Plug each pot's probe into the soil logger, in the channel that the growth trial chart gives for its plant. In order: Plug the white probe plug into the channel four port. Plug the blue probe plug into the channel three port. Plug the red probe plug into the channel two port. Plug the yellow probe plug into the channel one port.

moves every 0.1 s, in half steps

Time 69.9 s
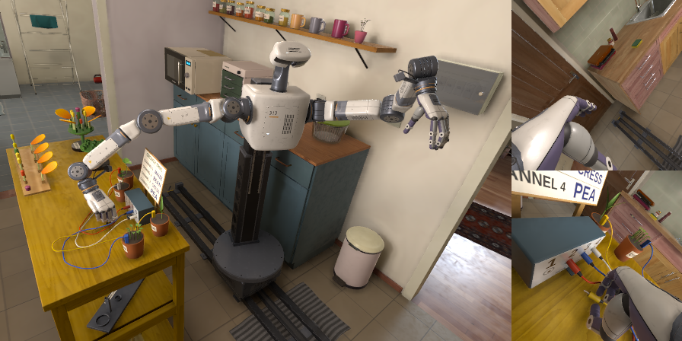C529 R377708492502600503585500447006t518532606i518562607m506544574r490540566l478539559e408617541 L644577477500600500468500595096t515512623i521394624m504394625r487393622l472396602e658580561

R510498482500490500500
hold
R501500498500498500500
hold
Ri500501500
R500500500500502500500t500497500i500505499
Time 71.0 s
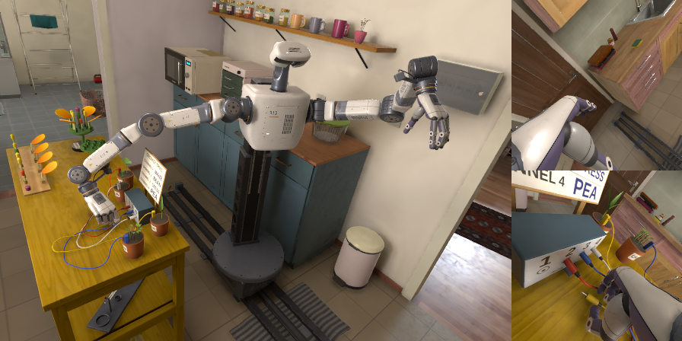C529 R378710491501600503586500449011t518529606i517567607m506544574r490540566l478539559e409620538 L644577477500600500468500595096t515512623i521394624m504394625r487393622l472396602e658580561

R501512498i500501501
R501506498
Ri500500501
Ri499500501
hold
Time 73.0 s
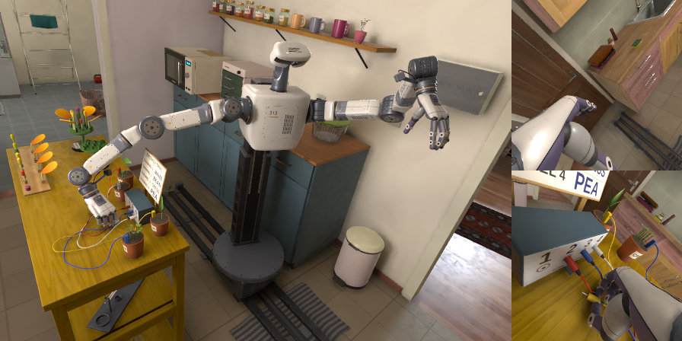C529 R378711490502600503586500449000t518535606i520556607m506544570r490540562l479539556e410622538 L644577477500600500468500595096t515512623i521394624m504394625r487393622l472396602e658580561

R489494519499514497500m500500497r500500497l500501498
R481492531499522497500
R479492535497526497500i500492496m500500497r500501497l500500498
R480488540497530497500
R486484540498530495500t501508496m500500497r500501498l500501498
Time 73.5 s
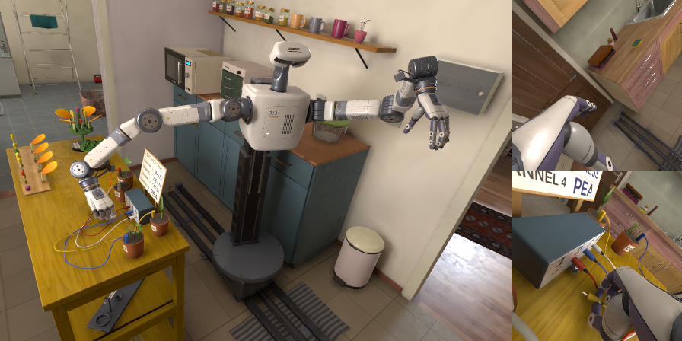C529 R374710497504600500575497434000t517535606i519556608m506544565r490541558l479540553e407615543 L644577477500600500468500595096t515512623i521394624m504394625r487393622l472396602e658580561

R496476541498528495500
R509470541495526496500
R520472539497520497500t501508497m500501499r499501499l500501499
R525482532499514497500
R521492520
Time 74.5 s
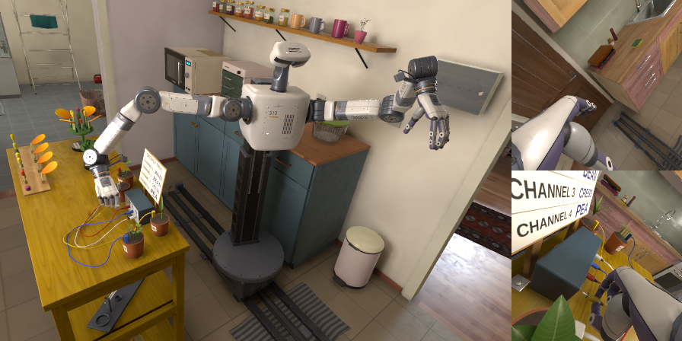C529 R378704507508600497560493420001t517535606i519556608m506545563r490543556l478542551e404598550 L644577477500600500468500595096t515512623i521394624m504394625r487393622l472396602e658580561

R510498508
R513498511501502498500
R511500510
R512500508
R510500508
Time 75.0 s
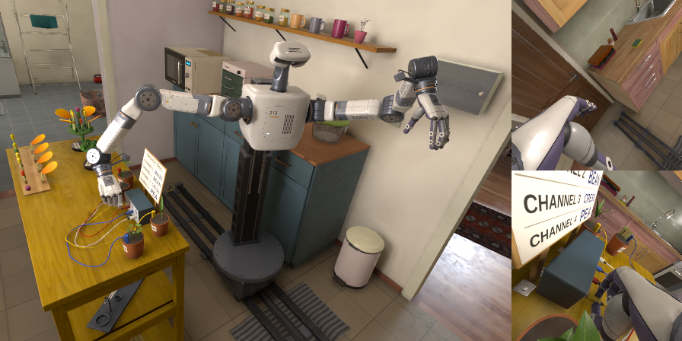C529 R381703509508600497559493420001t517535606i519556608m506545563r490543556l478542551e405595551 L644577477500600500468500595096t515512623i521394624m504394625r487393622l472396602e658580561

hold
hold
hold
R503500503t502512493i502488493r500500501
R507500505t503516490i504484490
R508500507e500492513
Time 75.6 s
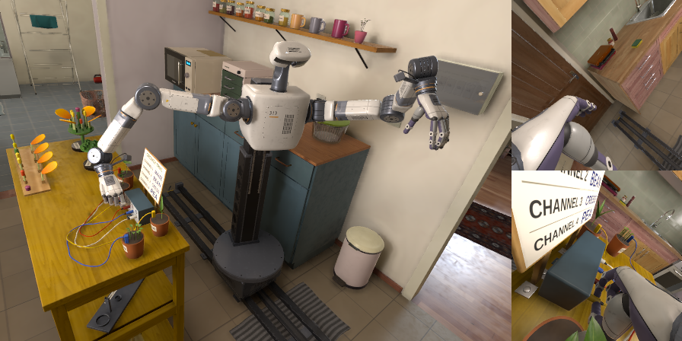C529 R381703510508600497559493420000t517536606i522556608m506545563r490543556l478542551e405594551 L644577476500600500468500595096t515512623i521394624m504394625r487393622l472396602e658580561

R513502511t502516491i500484490r500500499
R513502511t503516491
R515502512
R513502511
R510502508
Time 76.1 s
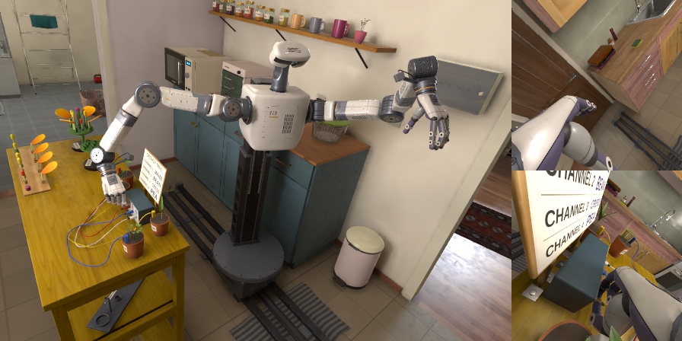C529 R383703512508600497559493420000t516536605i519556608m506545563r490543556l478542551e404592553 L643577476500600500468500595096t515512623i521394624m504394625r487393622l472396602e658580561

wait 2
R512502508
R514502509
R509502505
R502502501
R498502499
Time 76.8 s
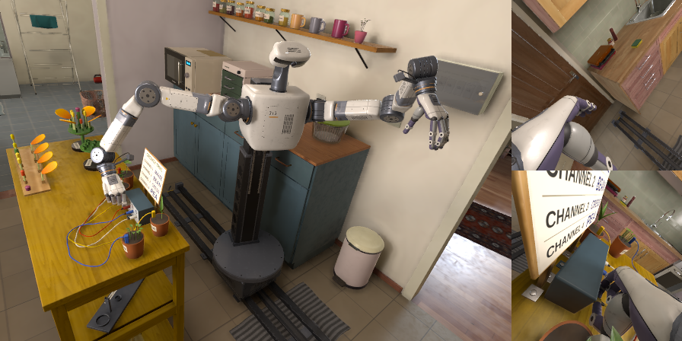C529 R383703512509600497559493420000t516536605i519556608m506545563r490543556l478542551e404593553 L643577476500600500468500595096t515512623i521394624m504394625r487393622l472396602e658580561

R497502497
hold
hold
hold
R501502503t502509496i501491495
R503502503t499500500i500499500
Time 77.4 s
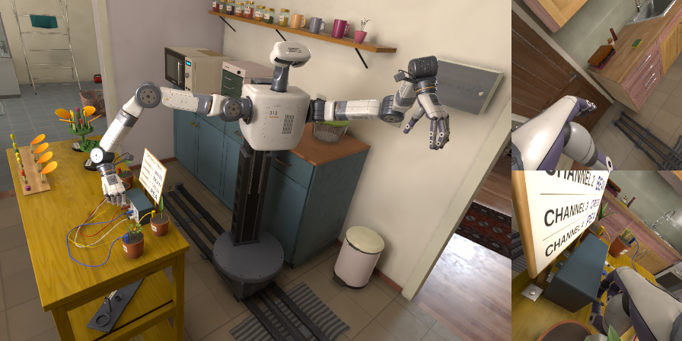C529 R383703511508600497559493420000t517536606i519556608m506545563r490543556l478542551e404593553 L644577477500600500468500595096t515512623i521394624m504394625r487393622l472396602e658580561

Rt500498500i500502500
R499502502t500496502i500504500
R497504501t500491500i499510499m500499503r500499502l500499501
R494500498t501492500i499511499m500499507r500497503l501497503
R489488488t501497500i499511500m500498507r500499505l500499504
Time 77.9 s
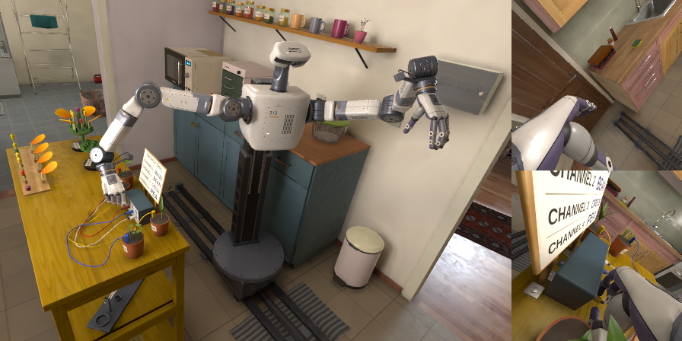C529 R382703512508600497559493420012t517526606i518564606m506544567r490541558l478540553e404593553 L644577477500600500468500595096t515512623i521394624m504394625r487393622l472396602e658580561

R481474476i499509501m500500506r500499503l500499503
R464458464501500503500i498506501m500500505r500501505l500500506
R446446456502498505500i499499501r500499505
R436446448504496508500i500496500r500499505
R432454446506494508500m500500501
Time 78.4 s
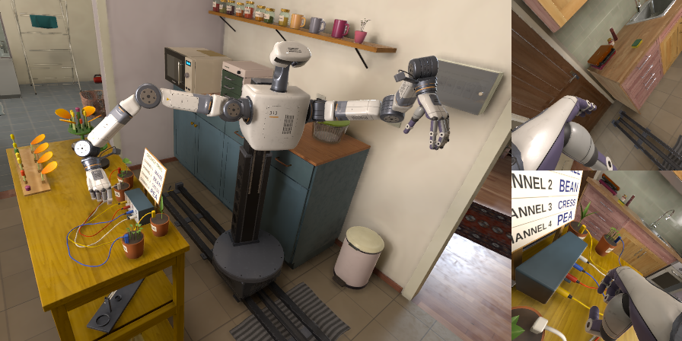C529 R371692502505600499561496421013t517528607i517568608m506543574r490540565l478540559e405594551 L644577477500600500468500595096t515512623i521394624m504394625r487393622l472396602e658580561

R444468455506496506500
R461480467505498504500i500499500
R481490483
hold
hold
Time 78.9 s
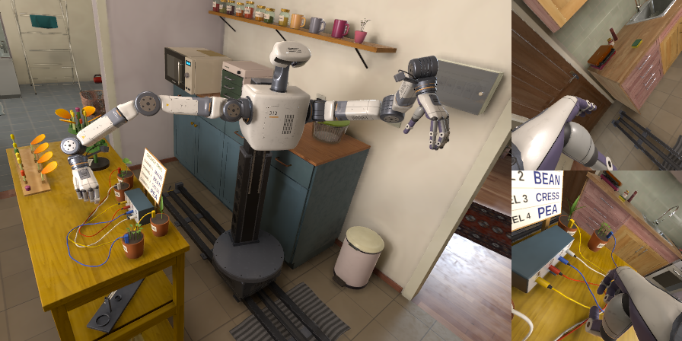C529 R364688496503600502562500422012t517528607i517567608m506543574r490540566l478540559e405601547 L644577477500600500468500595096t515512623i521394624m504394625r487393622l472396602e658580561

hold
hold
hold
hold
hold
hold
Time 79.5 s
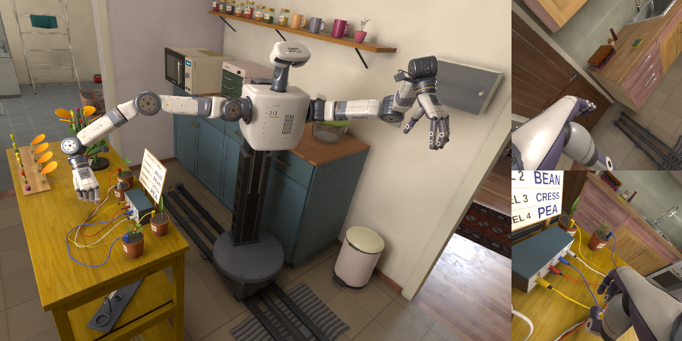C529 R364688496503600502562500422012t517528607i517567608m506543574r490540566l478540559e405601548 L644577477500600500468500595096t515512623i521394624m504394625r487393622l472396602e658580561

hold
hold
hold
hold
hold
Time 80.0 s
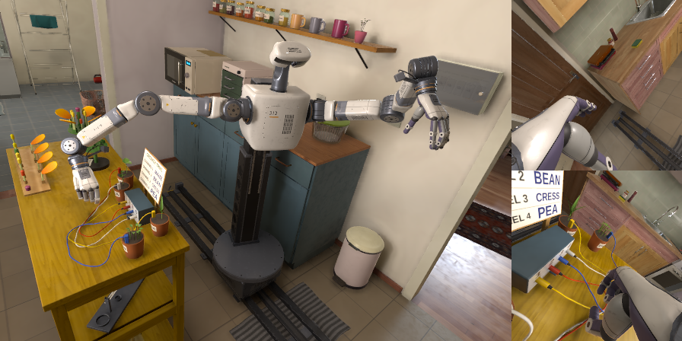C529 R364688496503600502562500422012t517528607i517567608m506543574r490540566l478540559e405601548 L644577477500600500468500595096t515512623i521394624m504394625r487393622l472396602e658580561

done
